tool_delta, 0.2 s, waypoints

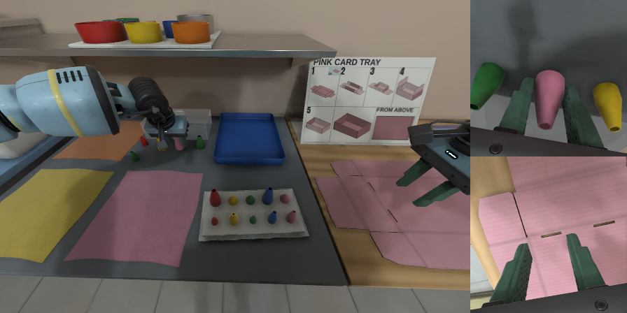R 375 281 185, -1 100 1, 2 -1 100, 38. L -199 351 430, 1 94 35, -100 1 1, 31. Base. Head 2 44. Camera 393, 0 70 72, 100 0 0

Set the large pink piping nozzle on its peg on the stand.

R500500500 L501499473501500503495
